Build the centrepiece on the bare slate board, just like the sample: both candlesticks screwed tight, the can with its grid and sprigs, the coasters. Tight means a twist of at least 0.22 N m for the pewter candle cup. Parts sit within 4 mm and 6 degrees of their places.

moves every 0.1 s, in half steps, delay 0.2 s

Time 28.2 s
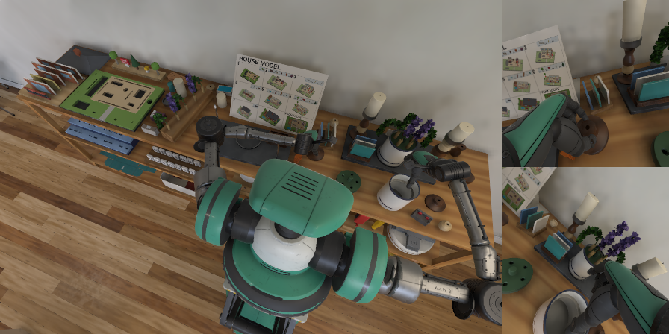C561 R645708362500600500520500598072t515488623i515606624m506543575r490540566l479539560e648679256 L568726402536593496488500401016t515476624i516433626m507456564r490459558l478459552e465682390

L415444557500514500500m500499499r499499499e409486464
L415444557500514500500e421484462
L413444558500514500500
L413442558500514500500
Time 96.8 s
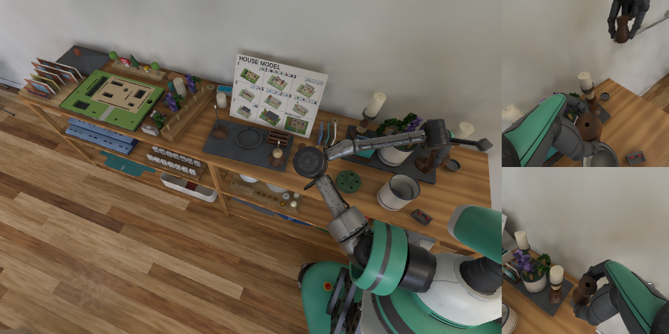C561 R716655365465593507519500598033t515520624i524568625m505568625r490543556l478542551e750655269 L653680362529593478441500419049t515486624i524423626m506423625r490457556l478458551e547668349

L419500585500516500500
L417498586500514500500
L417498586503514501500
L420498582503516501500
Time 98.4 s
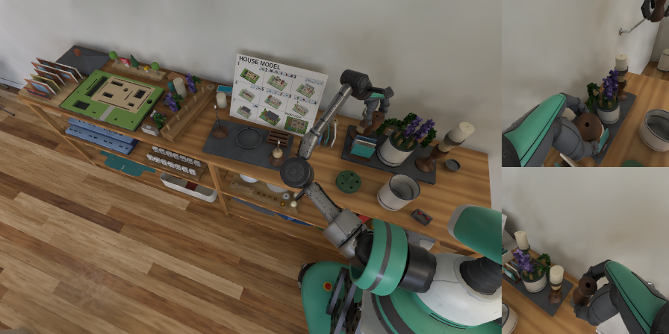C561 R716655365465593507519500598033t515520624i524568625m505568625r490543556l478542551e750655269 L614680402522593472422500437049t515486624i524423626m506423625r490457556l478458551e538675344

B499521499
B499527499
B498533499
B497537500
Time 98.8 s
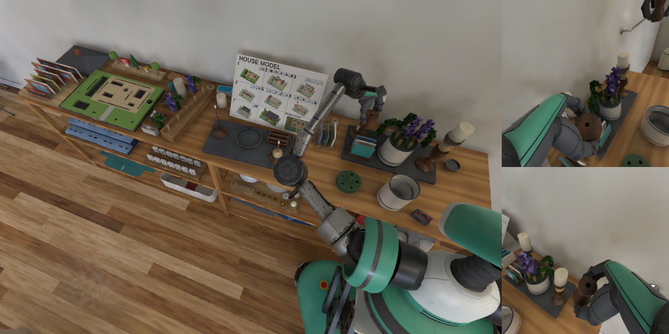C561 R710655367465593507519500598033t515520624i524568625m505568625r490543556l478542551e745655271 L608679404522593472422500437049t515486624i524423626m506423625r490457556l478458551e533675345

B497542499
L497498499t502484498 B497547499
B497552499
B496555499
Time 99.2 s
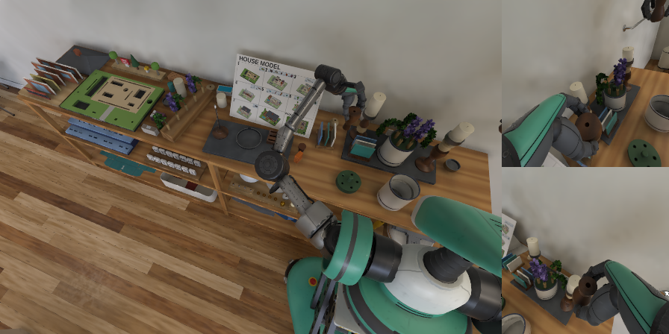C561 R695655372465593507519500598033t515520624i524568625m505568625r490543556l478542551e730655275 L593679409522593472422500438049t515486624i524423626m506423625r490457556l478458551e518675350

B496559499
B496561499
B496564499
B496565498
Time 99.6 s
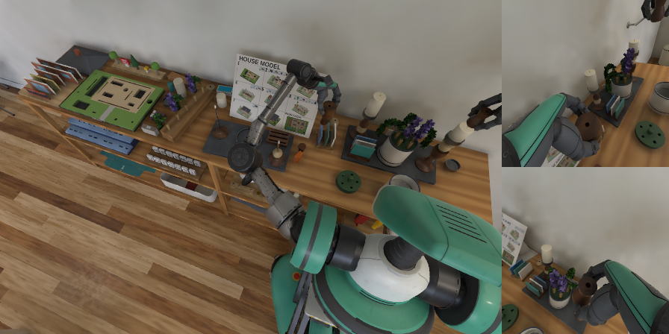C561 R672655378465593507519500598033t515520624i524568625m505568625r490543556l478542551e708655281 L571680416522593472422500438049t516487624i524423626m506423625r490457556l478458551e497675357

B496566498
B496566499
B496567499
B496566499
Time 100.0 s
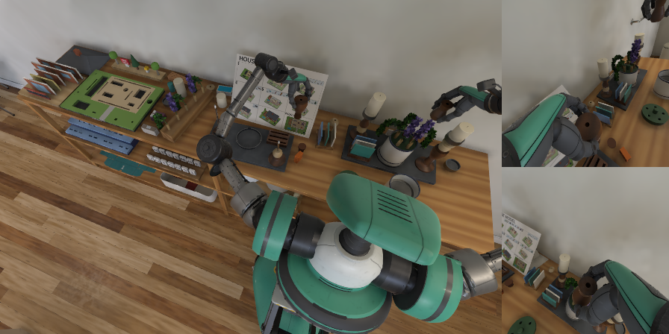C561 R647655386465593507520500598033t515520624i524568625m505568625r490543556l478542551e683655289 L545680424522593472421500438049t516487624i524423626m506423625r490457556l478458551e472675366

B496565498
B496563499
B496560499
B496557499
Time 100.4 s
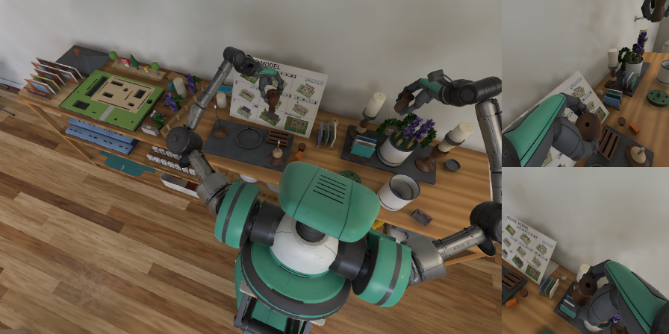C561 R621655395465593507520500598033t515520624i524568625m505568625r490543556l478542551e657655297 L520680433522593472421500438049t516487624i524423626m506423625r490457556l478458551e446675374

B496554498
B497550499
B497545499
B498540499
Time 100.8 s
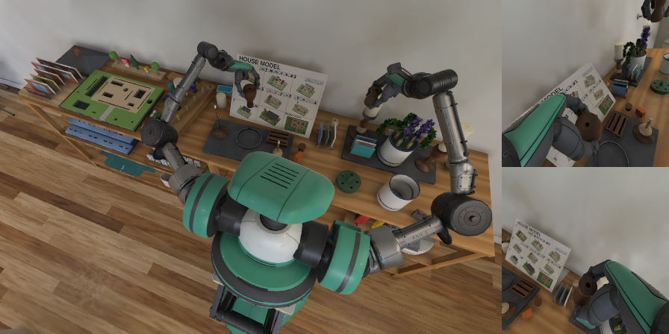C561 R599655401465593507521500598033t515520624i524568625m505568625r490543556l478542551e633655304 L498680440522593472421500439049t516487624i524423626m506423625r490457556l478458551e423675382

B498536499
B498530500
B498524500
Rt502516497i498491498m501493498 Lt500484498 B499518500
